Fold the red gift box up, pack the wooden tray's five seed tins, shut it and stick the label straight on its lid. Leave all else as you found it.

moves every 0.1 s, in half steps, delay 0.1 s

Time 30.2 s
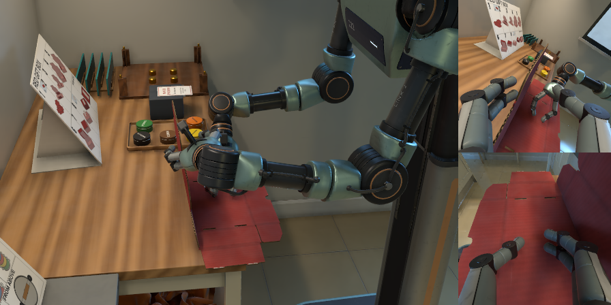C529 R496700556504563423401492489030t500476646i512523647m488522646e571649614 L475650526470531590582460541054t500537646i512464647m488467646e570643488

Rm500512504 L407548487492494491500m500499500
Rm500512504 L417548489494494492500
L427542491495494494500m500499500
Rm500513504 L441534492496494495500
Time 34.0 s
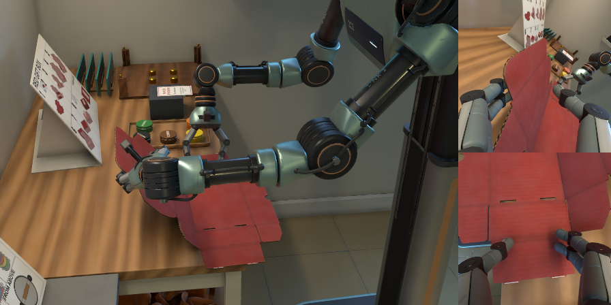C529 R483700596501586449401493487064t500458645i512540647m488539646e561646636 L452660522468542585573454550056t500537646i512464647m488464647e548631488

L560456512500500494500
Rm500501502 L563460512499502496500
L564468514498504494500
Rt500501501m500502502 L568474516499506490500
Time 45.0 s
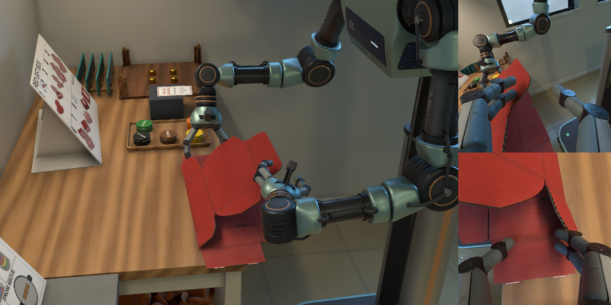C529 R484700596500586449401492487064t500459645i512540647m488540646e562646636 L531672531511516598594530484056t500537646i512464647m488464647e601648487

L439446496501480483500
Ri500501501 L424438494503474479500
L418444493503472479500
L411450494503472479500
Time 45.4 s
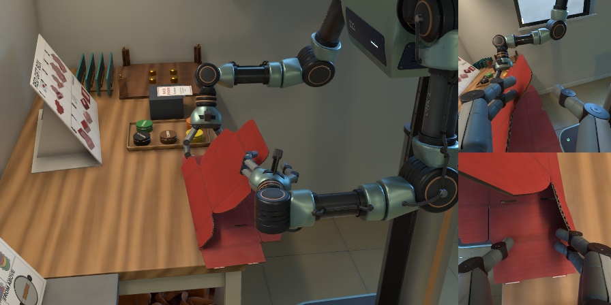C529 R484700596500586449401492487065t500459645i512541647m488540646e562646636 L521663530501514599598520497056t500537646i512464647m488465647e598648485

Ri500499500 L408458494505474478500
L404466492506478479500m500499500
Ri500499499 L401474492507478481500
L400486490506478482500
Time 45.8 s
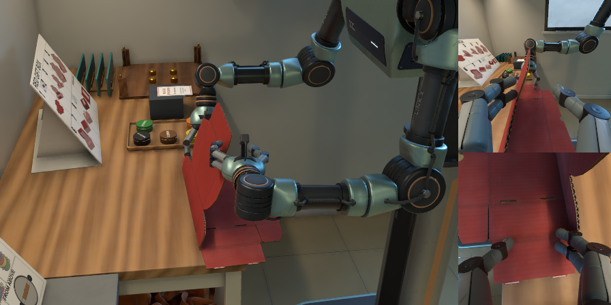C529 R484700596500586449401492487065t500459645i512541647m488540647e562646636 L501653528484512598599505515056t500537646i512464647m488465647e588647484

L403498490504480483500
Rt500498501 L399508489504482486500
L408514484501486489500
Rm500506501 L446510461498490494500
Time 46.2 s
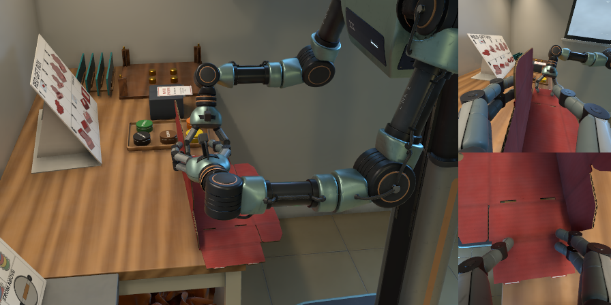C529 R484700596500586449401492487064t500459645i512540646m488540647e562646636 L479652525472510595595492529056t500537646i512464647m488464647e573644485

L488504437
L512502422
L514500420
Rm500507502 L512500422
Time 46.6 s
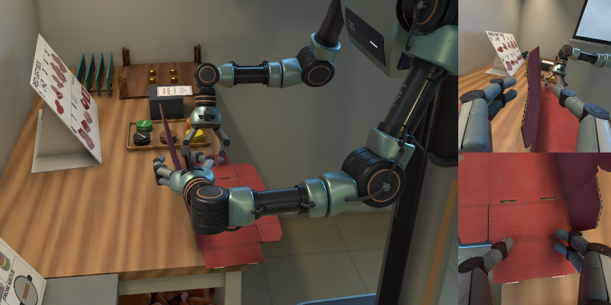C529 R484700596500586449401493487064t500459646i512540646m488540646e562646636 L474653513468512594594489533056t500537646i512464647m488464647e569641478

Rt500498501 L510500431
L506500458
L501500486
Rm500507501
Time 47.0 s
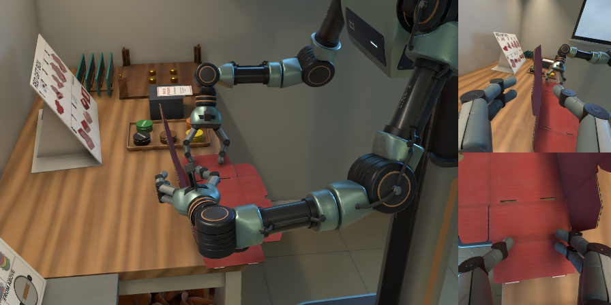C529 R484700596500586449401492487064t500459646i512540646m488540647e562646637 L476653498468512594594489533056t500537646i512464647m488464647e569637469

hold
hold
hold
L498500504
L497500505
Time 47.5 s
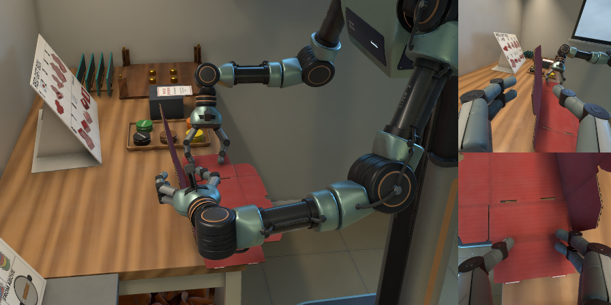C529 R484700596500586449401493487064t500459646i512540646m488540647e562646637 L476653498468512594594489533056t500537646i512464647m488464647e569637469

hold
Rt500498500
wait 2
R500508503502498499500t500504500i500495500m500497500 L536518512488502510500t500495500i500505500m500505500
R496490501500496497500t500505500m500495500 L575534521475506523500
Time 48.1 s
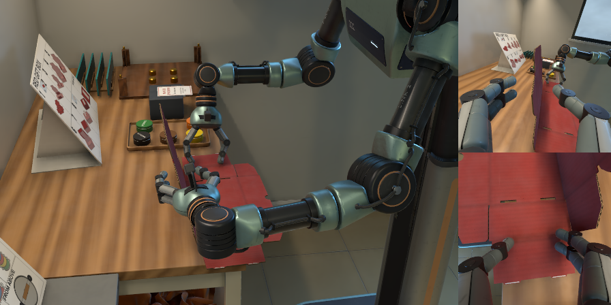C529 R484700596500586449401492487064t500459645i512540646m488540647e562646637 L476653498468512594594489533056t500537646i512464647m488464647e569637469

R496460495500500497500i500495500 L596540524473508530500t500495500i500505500m500505500
R501434486497508497500t500505500i500495500m500495500 L596536524473506530500t500493498i500506499m500505499
R505444475495522491500t500505500i500495500m500495500 L599538524473506530500t500498500i500502500m500502500
R505468462496534485500t500505500i500495500m500495500 L596538524473508530500
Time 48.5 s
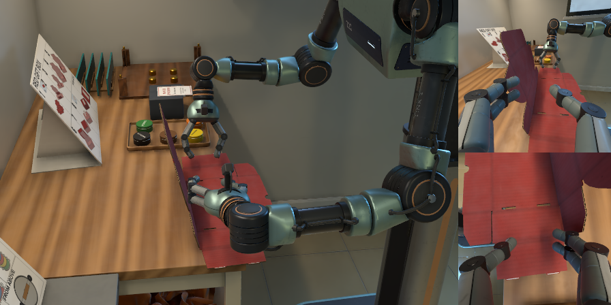C529 R482693595501586449401494489054t500464645i512535647m488535647e561645637 L494662503468524592595514529044t500531645i512470647m488470646e590642468

R501482455496540483500t500505500i500495500m500495500 L595542522475508529500
R498484454494540484500t500505500i500495500m500495500 L591540520475506529500t500501500
R498486454493540482500t500505500i500495500m500495500 L592542522472506529500
R501486455494540484500t500505500i500495500m500495500 L589540525474506528500
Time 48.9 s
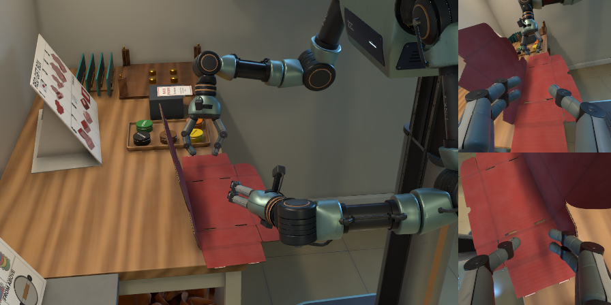C529 R482688586497585447402506516042t500470645i512529647m488529647e562647631 L514671508466535587590540519043t500531646i512470647m488470647e612640466

R501488455494540484500t500505500i500495500m500495500 L580544532477506525500
R504494452496538485500t500505500i500495500m500495500 L562548542480506522500
R508510438497524490500t500505500i500495500m500495500 L535554557488504513500
R512528424t500505500i500495500m500495500 L514558569
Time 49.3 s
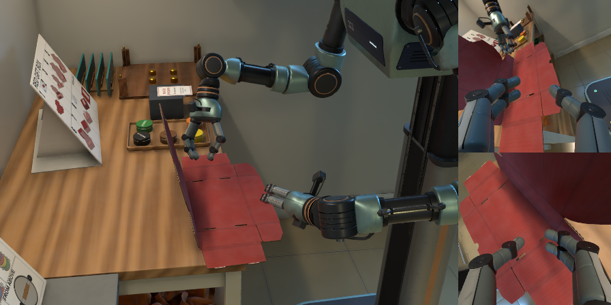C529 R482685575491583445412519544030t500476645i512523647m488523647e565648621 L530681515462543582581559506044t500531645i512470647m488470647e630637471

R512544427t500505500i500495500m500495500 L502564577
R510550447t500505500i500495500m500495500 L495564578
R508550475t500505500i500495500m500495500 L491562576
R505548493t500505500i500495500m500495500 L487558571
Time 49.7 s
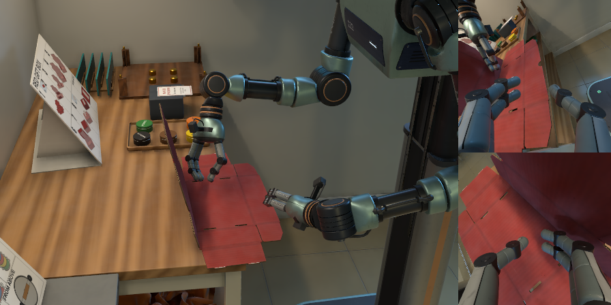C529 R485694561491583445414521547018t500482645i512517647m488518647e568648607 L531694530462544581580560505044t500531645i512470647m488470647e628643494

R501538502t500505500i500495500m500495500 L479544552
R503530503t500505500i500495500m500496501 L472530529
R508526501t500505500i500495500m500499502 L478514508
Rt500505500i500495500m500501503
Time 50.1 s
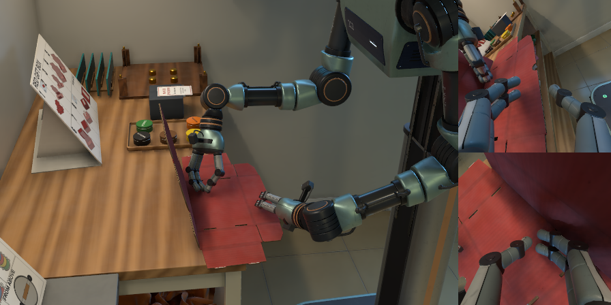C529 R483700560489582444414520547004t500488645i512511647m488507643e568648607 L527704542462544581580560505044t500531645i512470647m488470647e620646506

Rt500505500i500495500m500502504
R517522499i500496500 L502500499
Ri500497500m500503504 L499500498
Rm500503504 L487498498
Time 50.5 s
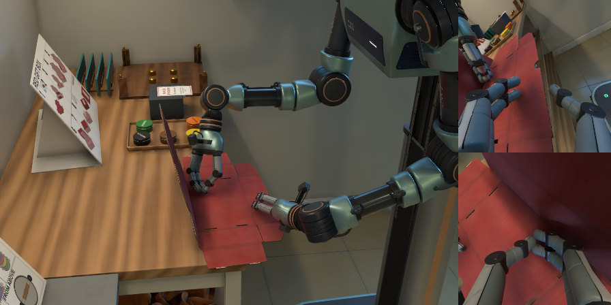C529 R483700560488583445414519547000t500493646i512506647m488503642e568648607 L526705542462544581580560505044t500531645i512470647m488470647e619646506

L475496495
L475490495500502497500
Rm500504505 L479484497499504493500
Rm500504505 L487472500500508487500
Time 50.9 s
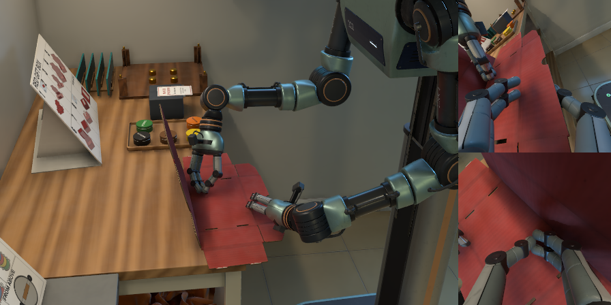C529 R483701560489583445414519547000t500493646i512505647m488501642e568648607 L522704541463544581580559504044t500531645i512470647m488470647e616647506

L491460502500512482500
Rt500506497i500496498m500505503 L487458500498514479500
Rt500518490i500486493m500496499 L482460500496514480500t500498500
Rt500528482i500479488m500488495 L474460501499514483500t500497500
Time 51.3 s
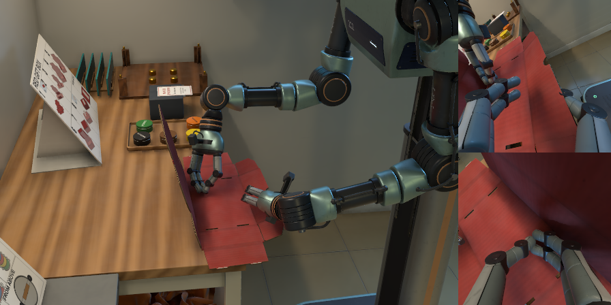C529 R483700560489583445414520547000t500493646i512504647m488500642e568648607 L520698541475549583587549497046t500534646i512470647m488470647e610649505

R514520501t500530479i500478486m500485493 L470464499500512484500t500496500
Rt500527481i500479487m500486494 L466468497498508488500t500495500
L464474494499506493500t500494499
Rt500521485i500483490 L461478494t500493499
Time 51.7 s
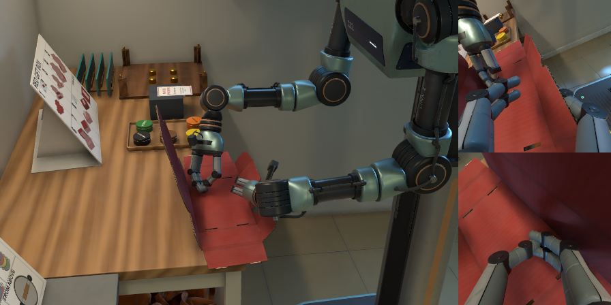C529 R483701560489583445414520547000t500502642i512498643m488498640e568648607 L514692541487552584591539490047t500535646i512470647m488470647e599649505

L459484495502502499500t500492499
L458488496
L456494495t500491499
L458502494t500491498
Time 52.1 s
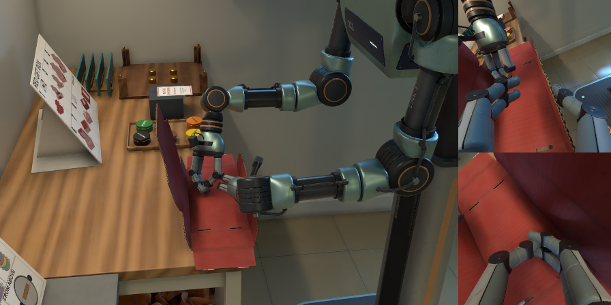C529 R484701560489583445414520547000t500502642i512498643m488497640e568648606 L506689539490552585592537488046t500534646i512470647m488470647e590649503

L461510494
L466520494t500492498
L475526495
L486524496
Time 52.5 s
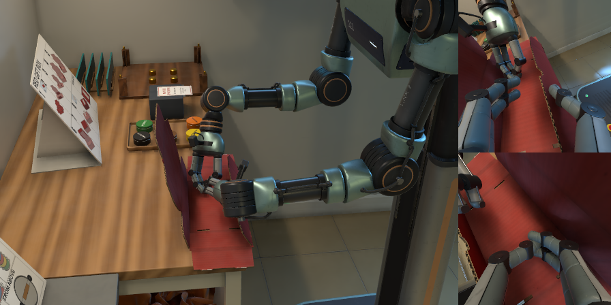C529 R484701560489583445414520547000t500502642i512498643m488497640e568648606 L499691538490552585592537488043t500530645i512470647m488470647e582648501

L493518498
L496516498
Lt500498500
hold
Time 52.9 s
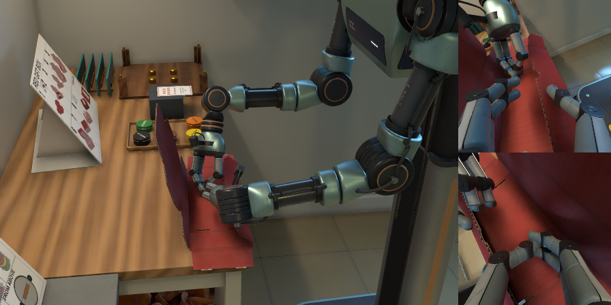C529 R484701560489583445414520547000t500502642i512498643m488497640e568648606 L498693538491551586592537488040t500527644i512470647m488470647e579647500

Lt500500501
hold
Lt500501501
Lt500502501
hold
Lt500503501
hold
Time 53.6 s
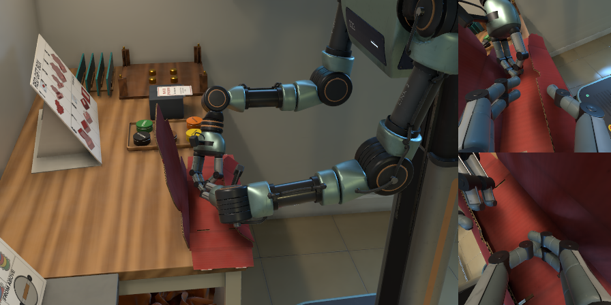C529 R484701560489583445414520547000t500502642i512498643m488497640e568648607 L497693538491551586592536488041t500528645i512470647m488470647e579647500

Lt500504501
hold
Lt500504502
Lt500504502
Lt500505502
hold
Lt500505501
hold
Lt500505501
Lt500505501
hold
Lt500505501
hold
Lt500505501
hold
Lt500505501
Lt500505501
hold
Lt500505501
hold
hold
hold
hold
Lt500504501
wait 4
Lt500503501
hold
hold
L507496499
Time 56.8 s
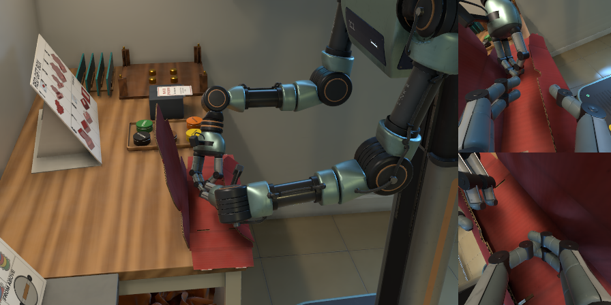C529 R484701560489583445414520547000t500502642i512498643m488497640e568648606 L497693538490551585592537488044t500532645i512470647m488470647e579647500

L516480500
L528474505
R507512502502500499500 L538478507t500499500
L545488509
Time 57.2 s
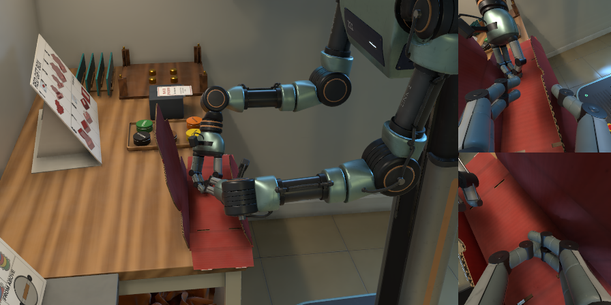C529 R484701560490583445414521547000t500502641i512498643m488496639e568648607 L501689539490552585592537488048t500535647i512470647m488470647e584648501

L545496509t500497500
L543504508t500497499
R507510502 L542506506
R507504502 L536490499
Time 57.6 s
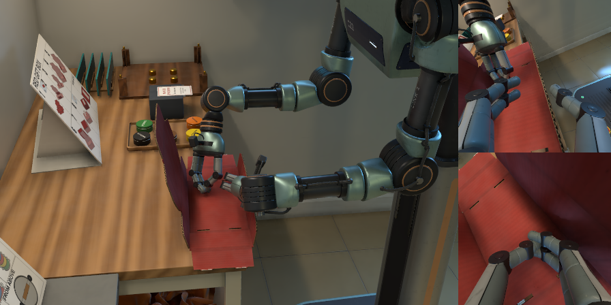C529 R484701560490583445414520547000t500502641i512498643m488496639e568648606 L510689540489552585592538488045t500532646i512470647m488470647e593649504

R507492502 L525470487
R507472502 L511448470
R503450503 L502438462
R500442518 L500458472
